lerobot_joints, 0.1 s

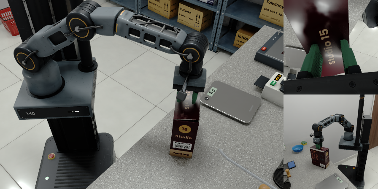R joints -65 47 52 0 81 78, 312 536 1132, 1 1 -100, -23 -97 -1, 36. Torso joints 583. Camera 937 351 1759, -72 4 -70, 6 100 0
{"j1.pos": -64.9, "j2.pos": 46.8, "j3.pos": 51.9, "j4.pos": -0.3, "j5.pos": 80.8, "j6.pos": 78.4, "grip.pos": 38, "t1.pos": 582.8}

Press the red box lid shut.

{"j1.pos": -64.9, "j2.pos": 47.1, "j3.pos": 52.9, "j4.pos": -0.3, "j5.pos": 79.6, "j6.pos": 78.4, "grip.pos": 38, "t1.pos": 582.7}
